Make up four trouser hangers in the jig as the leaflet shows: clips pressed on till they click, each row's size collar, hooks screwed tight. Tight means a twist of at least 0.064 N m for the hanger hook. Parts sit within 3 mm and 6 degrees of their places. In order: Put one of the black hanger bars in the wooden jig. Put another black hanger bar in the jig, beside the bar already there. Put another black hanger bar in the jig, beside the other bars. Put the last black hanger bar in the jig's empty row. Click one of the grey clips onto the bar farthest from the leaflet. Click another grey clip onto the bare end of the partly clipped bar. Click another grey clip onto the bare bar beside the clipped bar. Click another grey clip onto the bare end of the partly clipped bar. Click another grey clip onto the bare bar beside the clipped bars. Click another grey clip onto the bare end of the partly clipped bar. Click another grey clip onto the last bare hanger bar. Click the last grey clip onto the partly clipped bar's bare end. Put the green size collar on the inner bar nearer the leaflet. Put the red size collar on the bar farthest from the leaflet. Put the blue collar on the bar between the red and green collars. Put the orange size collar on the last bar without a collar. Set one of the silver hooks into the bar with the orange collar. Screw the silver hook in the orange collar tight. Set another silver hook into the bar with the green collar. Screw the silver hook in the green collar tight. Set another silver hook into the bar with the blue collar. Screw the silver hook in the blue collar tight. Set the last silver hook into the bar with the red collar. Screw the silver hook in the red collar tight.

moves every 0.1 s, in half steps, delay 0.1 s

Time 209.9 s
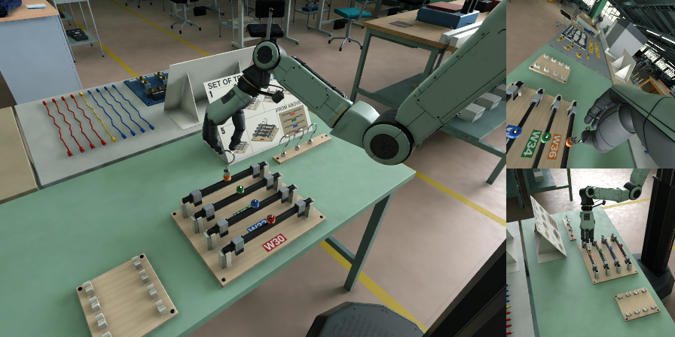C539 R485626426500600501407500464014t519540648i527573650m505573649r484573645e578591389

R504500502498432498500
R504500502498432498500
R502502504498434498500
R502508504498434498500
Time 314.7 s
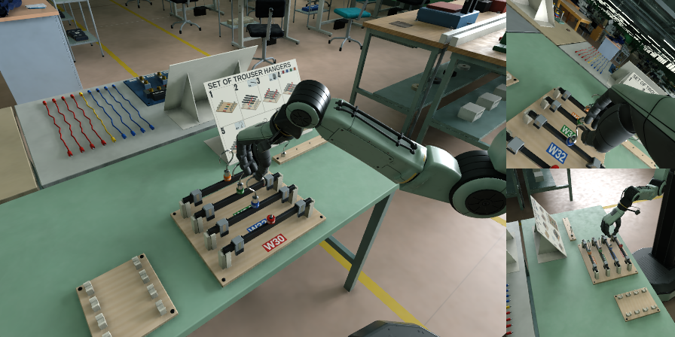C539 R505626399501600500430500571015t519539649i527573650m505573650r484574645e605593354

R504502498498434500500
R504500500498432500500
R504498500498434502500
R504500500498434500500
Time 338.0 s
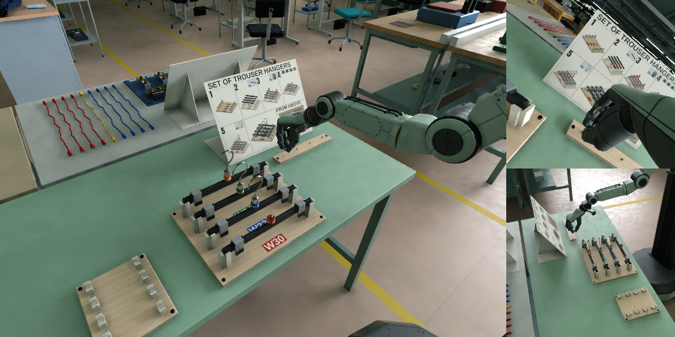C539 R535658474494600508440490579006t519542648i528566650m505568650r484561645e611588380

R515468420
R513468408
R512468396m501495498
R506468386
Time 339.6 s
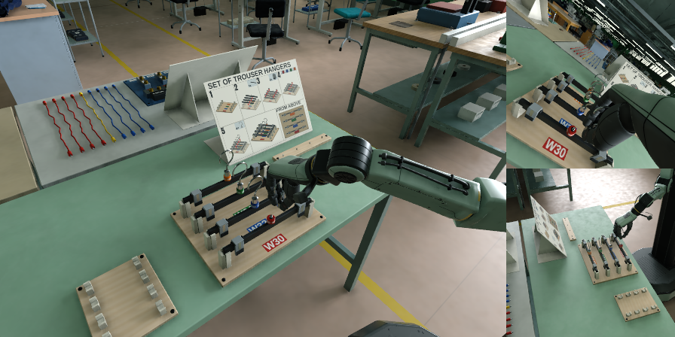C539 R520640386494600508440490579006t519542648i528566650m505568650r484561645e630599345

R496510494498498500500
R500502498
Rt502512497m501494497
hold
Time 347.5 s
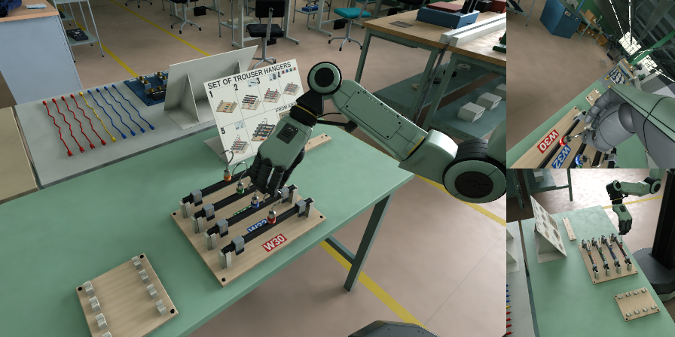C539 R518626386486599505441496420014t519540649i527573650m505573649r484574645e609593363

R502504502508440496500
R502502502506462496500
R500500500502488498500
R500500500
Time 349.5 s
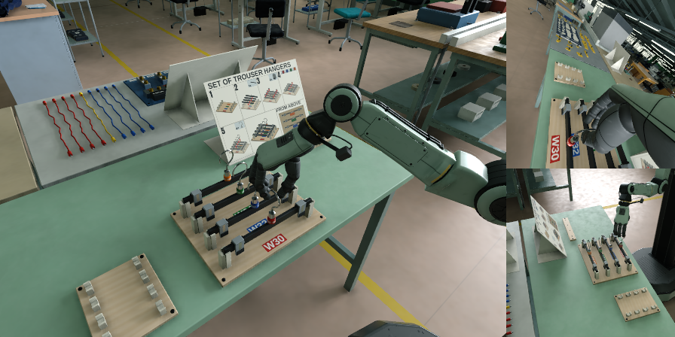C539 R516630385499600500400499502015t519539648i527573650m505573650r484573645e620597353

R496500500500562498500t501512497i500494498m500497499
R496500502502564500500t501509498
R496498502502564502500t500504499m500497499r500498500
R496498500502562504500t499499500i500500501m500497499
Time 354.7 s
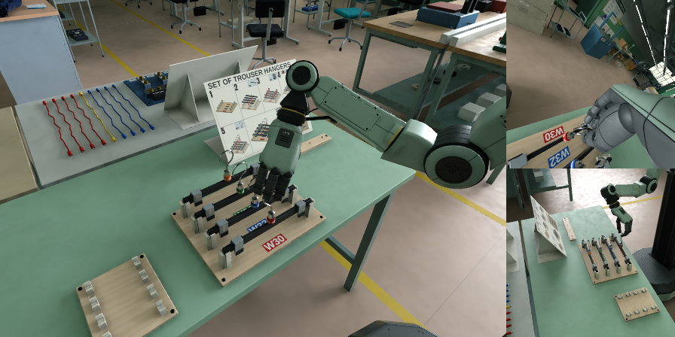C539 R518629386485599505471501404014t519540648i527573650m505573650r484574645e601588368

R498510498492554500500
R498506496490564500500
R498500496490566500500
R498500498490566498500m500500499
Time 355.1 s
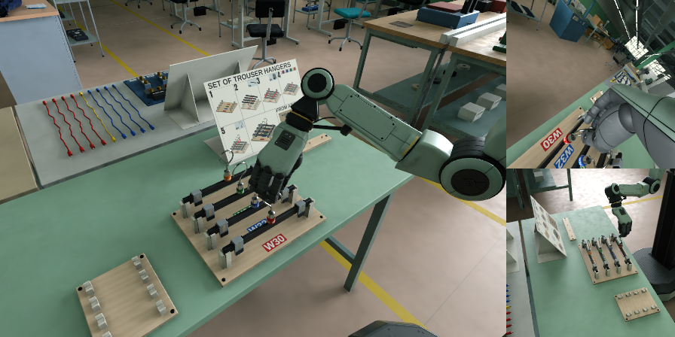C539 R518630385489599504431495427015t519539648i527573650m505573650r484574645e610593362

R496500500490566496500
R494500500492566494500m500499499
R494500500494566492500
R494500500494568494500
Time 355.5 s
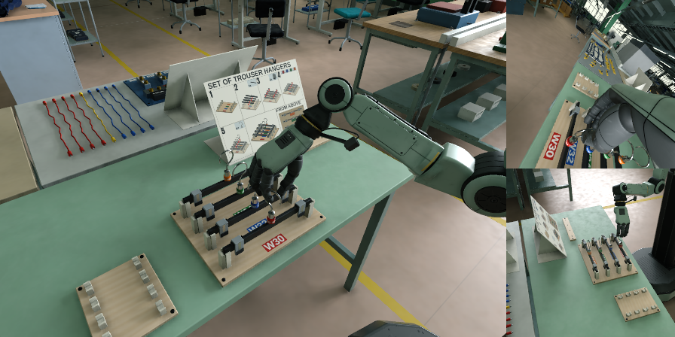C539 R517630385495600502407496464015t519539648i527573650m505573649r484574645e616596357

R496500498496568494500
R496500500498564496500
R496500500498564496500
R496500500500564498500t500501501
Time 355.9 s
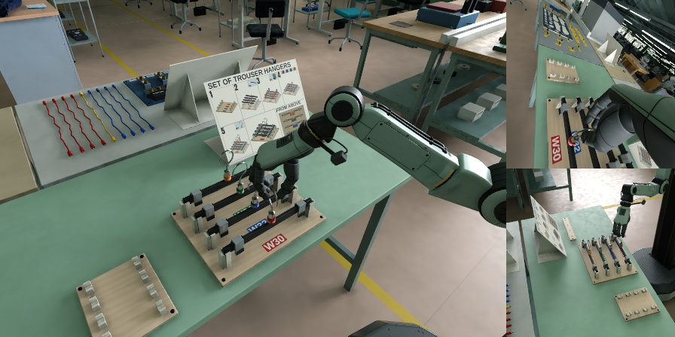C539 R516630385500600499401500514015t519539648i527573650m505573649r484574645e621597352

R496500502502562500500
R496500502502562502500m500499501
R498500502502564504500
R498500502502564506500t501501499
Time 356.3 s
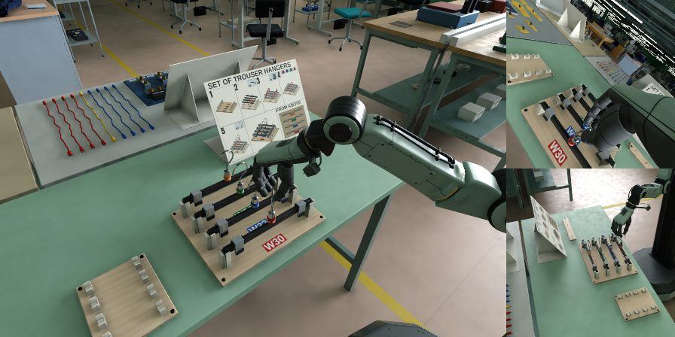C539 R515630385499600499420499559015t519539650i527573650m505573650r484574645e622598348

R498500502502562508500
R498500502502564508500
R500502502500566510500m499499499
R500500502498566510500
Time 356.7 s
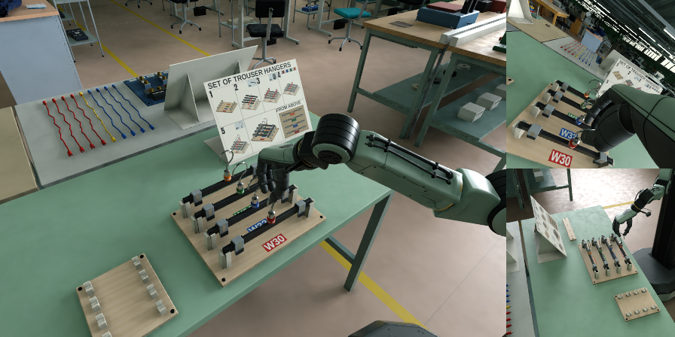C539 R515630386492600502458495591014t520539649i527573650m505573651r484574645e619597346

R500500502496566508500
R500500504496566508500
R500500504494564508500m501500500
R500500504492566504500
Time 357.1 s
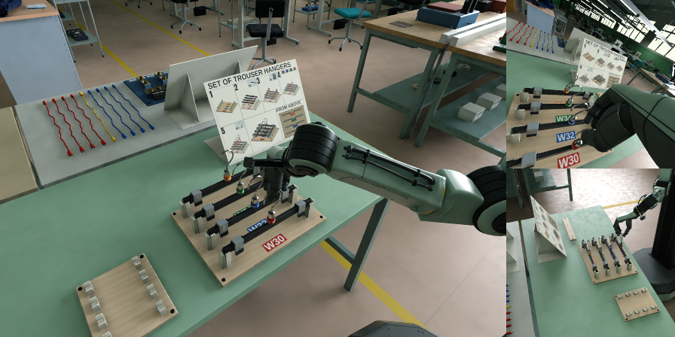C539 R515630387485599505508496600014t520539649i527573650m504572650r484574645e610595346

R502500504490566502500
R500498502494530500500
R498494498502476496500t500501499
R502490496508444494500t500501500
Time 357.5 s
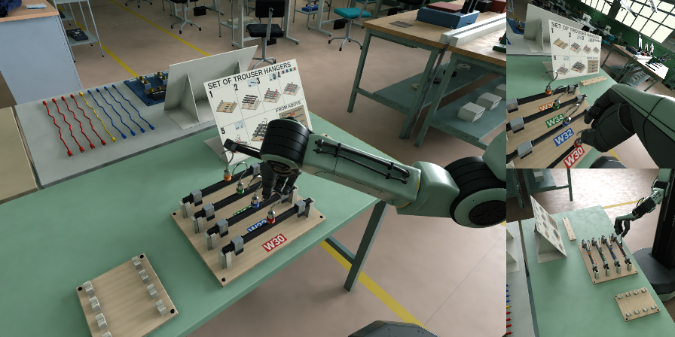C539 R514629387484599505537501593014t520540649i527573650m505573650r484574645e599591346

R502484496508434494500t499500500
R500484496506432492500
R498488496504434490500t500499500
R498494498504434490500
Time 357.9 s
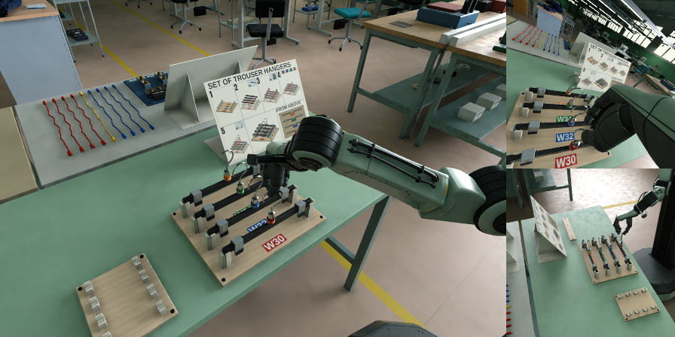C539 R515626386488599504488495599013t519540648i527573650m505572650r484574645e610595346

R500498498502434490500
R502500498500434490500
R502500498500434492500
R502500498500434492500
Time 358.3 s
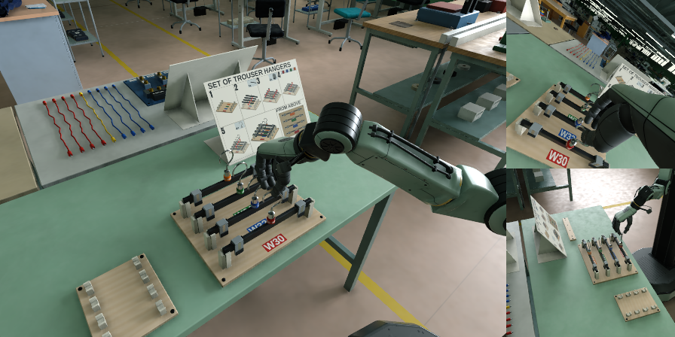C539 R515626386496600501436497576014t520539649i527573650m505572650r484574645e619597347

R500500498498436494500
R502500498498436496500
R504502498498434498500
R506502498498434500500
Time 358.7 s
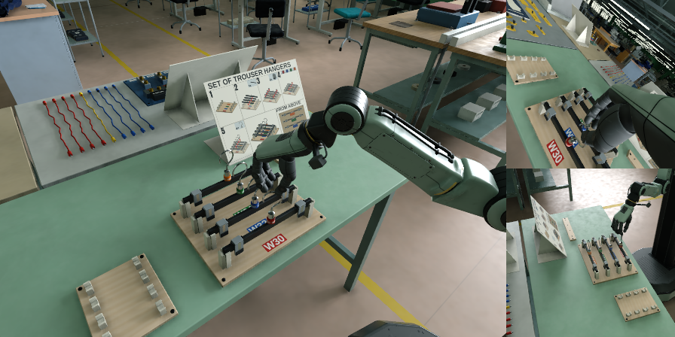C539 R515626385500600500409500541014t520539649i527573650m505572650r484574645e621598349

R506500500500434504500
R504500500502434506500
R504500500502434506500
R506500500504434506500
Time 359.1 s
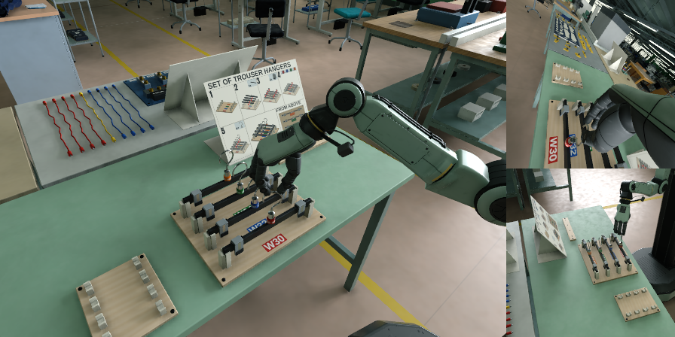C539 R516626385497600501400497491014t520539649i527573650m505572650r484574645e620597353

R506500502506434506500
R506502502506434506500
R506502502508434504500
R504502502510434504500
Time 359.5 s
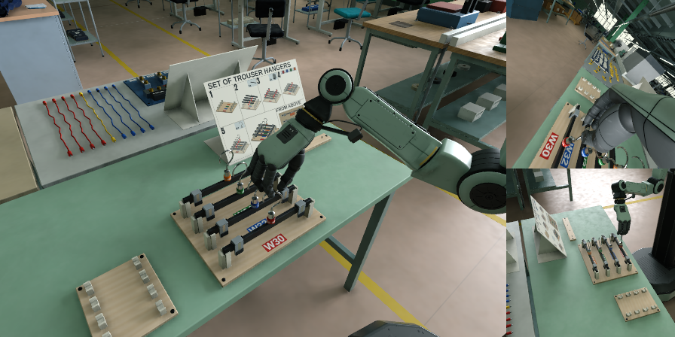C539 R518626385490599504418494443014t520539649i527573650m505572650r484574645e615595359

R502504502508434502500
R504508502508434500500
R502514504510436498500
R502514504508450496500
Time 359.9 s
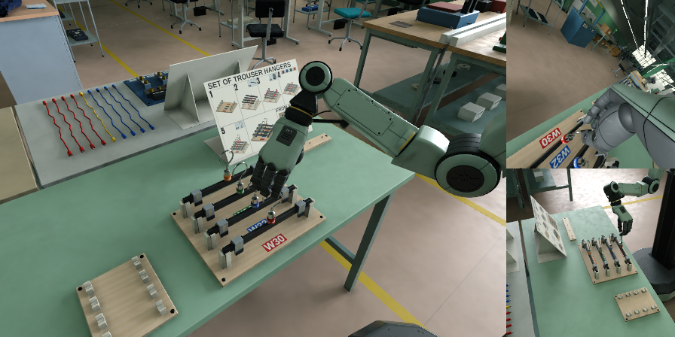C539 R518627386485599505456498410014t520539649i527573650m505572650r484574645e606591365

R500506502502476496500
hold
R502498498
hold
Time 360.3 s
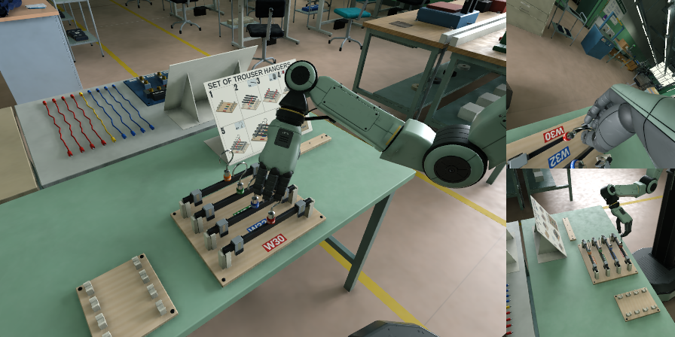C539 R518629386486599505472501404014t520539649i527573650m505572650r484574645e600588368

R500504498498516502500
R498510498494542502500
R498508498492560500500
R498502498490566500500
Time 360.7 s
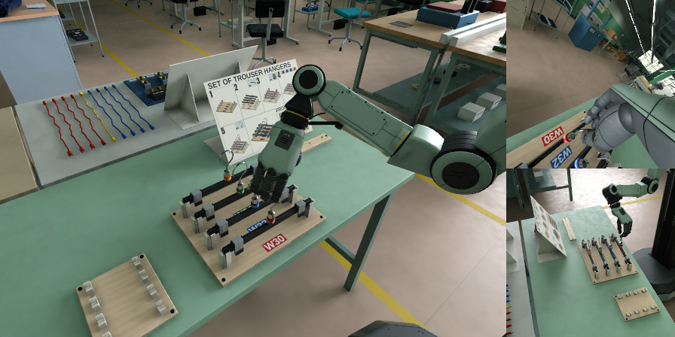C539 R518630386487599505452498412015t519539649i527573650m505573650r484574645e604590366

R498500498490568498500
R496500498490568496500t500501500
R494500498490566496500
R494500498492566494500
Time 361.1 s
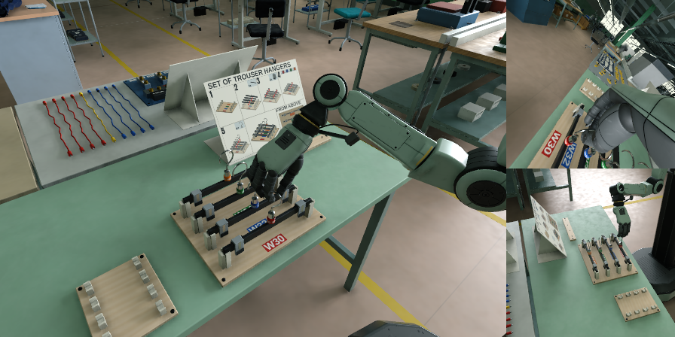C539 R517630385492600503415495447015t519539649i527573650m505573650r484574645e614595360

R496500498494566492500
R496500500496568494500
R494500502496566496500t500501500
R494500500498564496500
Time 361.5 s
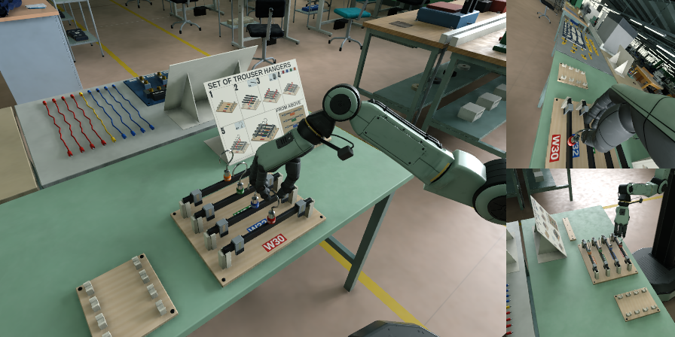C539 R516630385498600500400498496015t519539649i527573650m505573650r484574645e620597353

R496498500500564498500
R496500502500564500500
R496500502502564500500
R498500502502564502500m499500500
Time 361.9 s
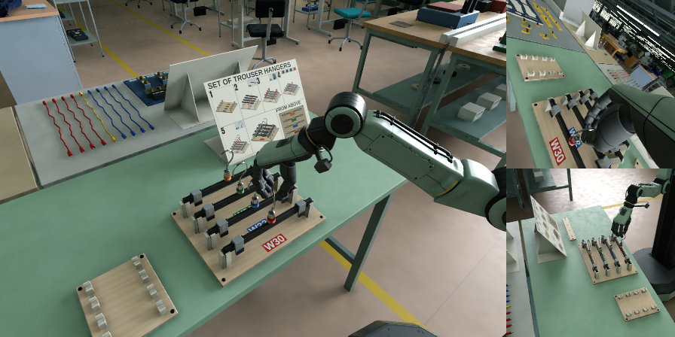C539 R516630385500600499410500544015t519539649i527573650m505573650r484574645e622598349

R498500502502562506500
R498500502502562508500m500500499
R498498502502564508500
R498500502500564508500
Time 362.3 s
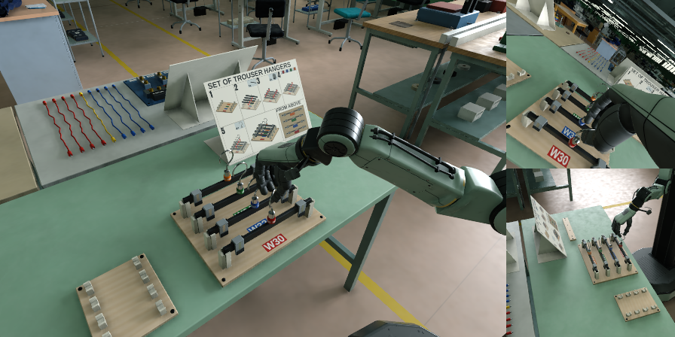C539 R515630386494600501441496581015t519539649i527573650m505573650r484574645e621598347

R500500502498566510500t501501500
R500500502498566510500
R500500502496566510500m500499500
R500498504494566508500
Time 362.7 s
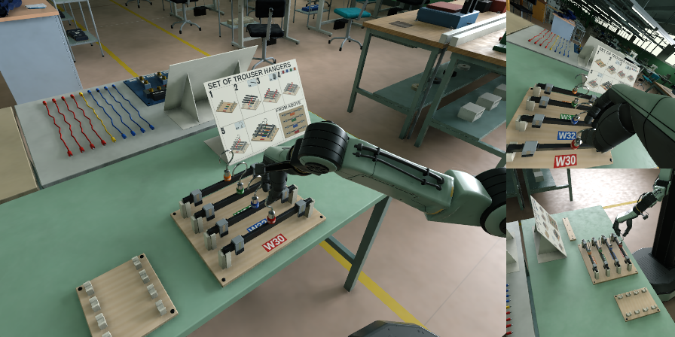C539 R515630386487599504489495599015t520540649i527573650m505573649r484574645e614596346

R500500504492566506500
R500500504492566504500
R500500502492552500500m500499501
R500496500498502498500
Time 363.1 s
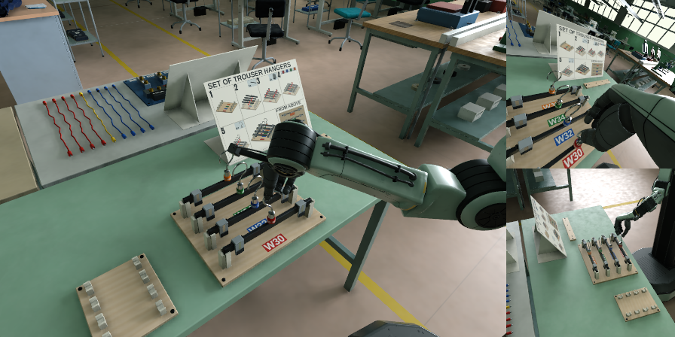C539 R515630387484599506537501593014t520540649i527573650m505573650r484574645e602592346

R500492498504456496500t500501499
R502488496508438494500
R502484496508434492500t499499500m500500499
R500488496506432490500
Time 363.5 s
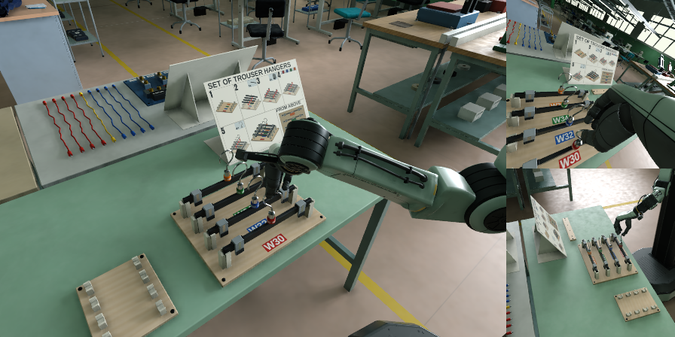C539 R515628387486599505507496600013t520541648i527573650m505572650r484574645e606594346

R498492498504434490500
R498496498502434490500m500501500
R500498496500434490500
R502500496500434492500
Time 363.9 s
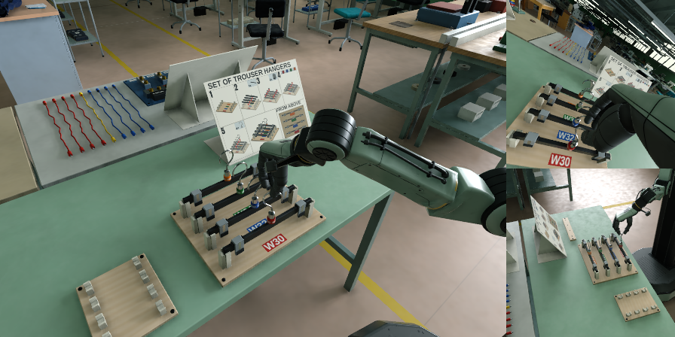C539 R515626386493600502457495590015t519539649i527573650m505573650r484574645e616597346

R502500498500434492500
R502500498498434494500
R502500498498436496500
R502500500498438498500
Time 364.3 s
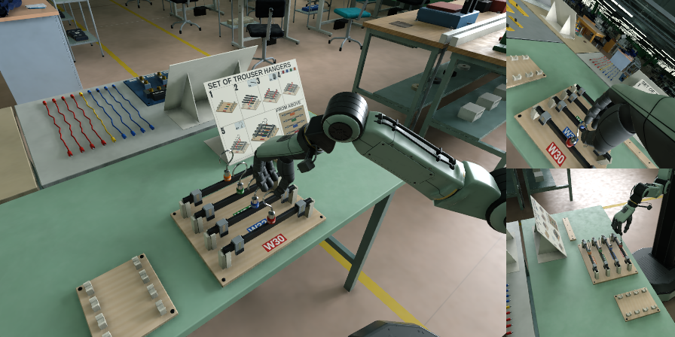C539 R515626385499600500418499558015t519539649i527573650m505573650r484574645e621598348

R504500498498438498500
R504500498500436502500
R504500500502434504500
R504500500502434504500
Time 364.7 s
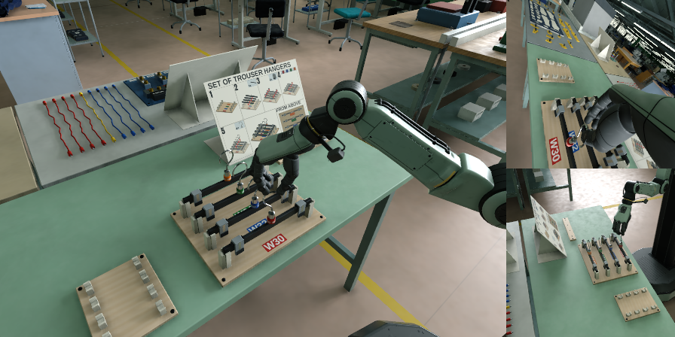C539 R516626385499600501401499512015t519539649i527573650m505573650r484574645e621597351

R506500500502434506500
R506502502504434506500
R506502502506434506500
R506500502508434506500
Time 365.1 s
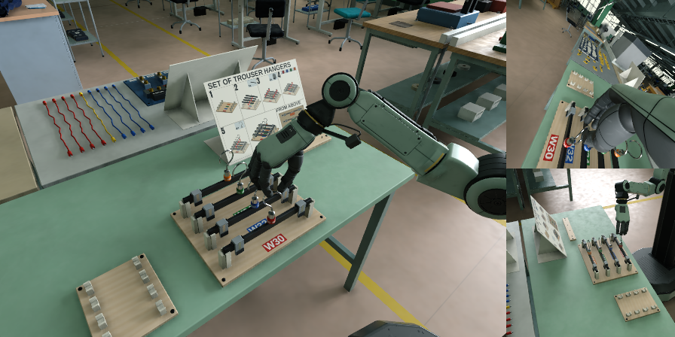C539 R517626385494600503408495462015t519539649i527573650m505573650r484574645e617596356

R504500502508434506500
R504504502508434504500
R504506502510434502500
R504510504510434498500
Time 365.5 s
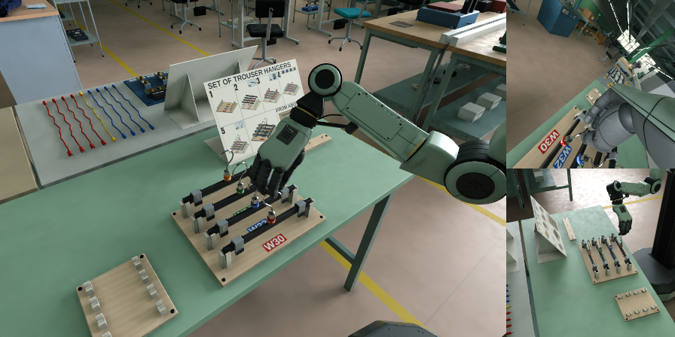C539 R518627386486599505439496421015t519539649i527573650m505573650r484574645e610593363

R502516504508438496500
R500512502506460498500
R500504500502486498500
hold
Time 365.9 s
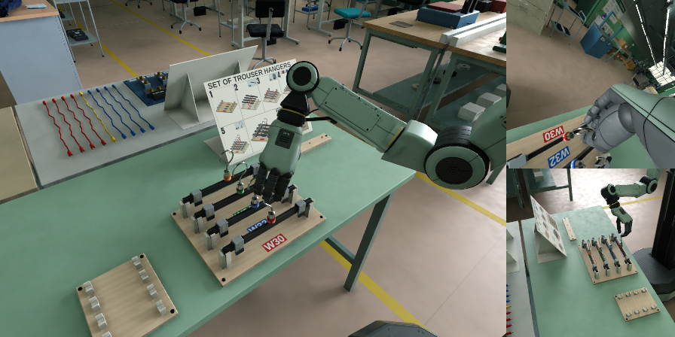C539 R518629386485599505472501404015t519539649i527573650m505573650r484574645e601588368

hold
hold
R500500500
R500502500498512500500
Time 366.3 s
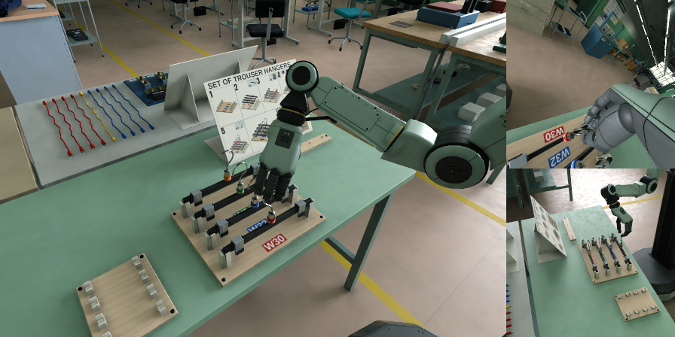C539 R518629386486599505472501404015t519539649i527573650m505573650r484574645e600588368

R500508498494540502500
R498508496492560502500
R498504496490566500500
R498500498490566498500
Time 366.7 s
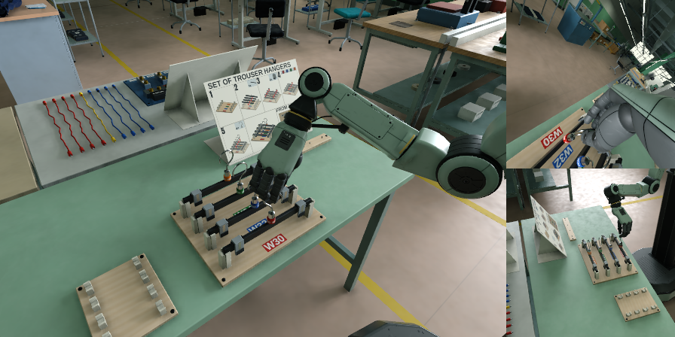C539 R518630386487599505442497418015t519539649i527573650m505573650r484574645e607592365

R496500498490566496500t501501500
R494502498490566494500m500499500
R494500498492566494500
R496498498494568494500
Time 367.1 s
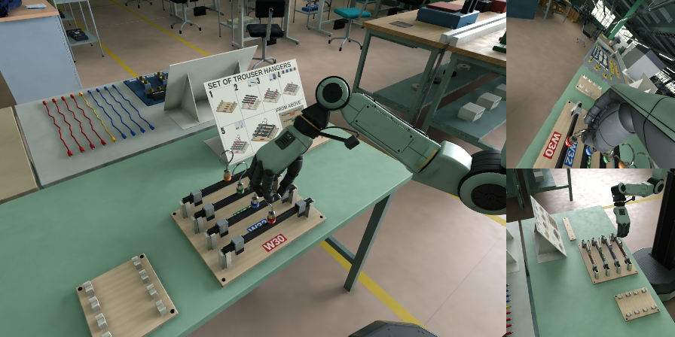C539 R517630385494600502410495457015t519539649i527573650m505573650r484574645e615595358

R496498500494568494500
R494500500496566494500m500499500
R494500500498564496500
R494500500500564498500t500502499
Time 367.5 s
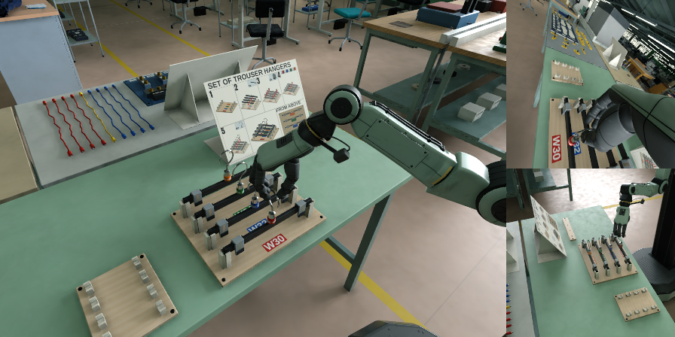C539 R516630385500600499400500507015t519539649i527573650m505573650r484574645e621597352

R496500502502564500500
R496500502502562502500
R498500500502562502500
R498500502502564504500
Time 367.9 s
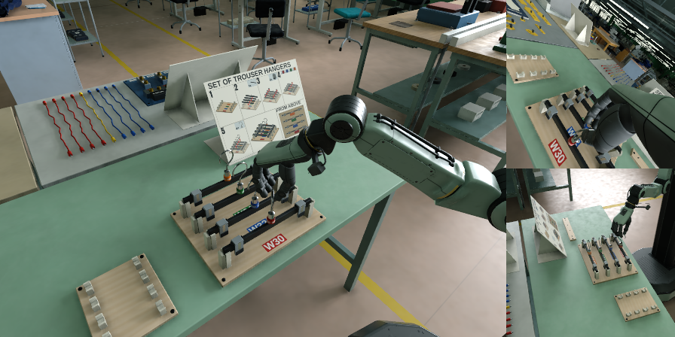C539 R515630385499600499415499553014t519540648i527573650m505573650r484574645e622598349

R498500502502564506500
R498500502502562508500
R498500502500564510500t500500501
R500500502498566510500
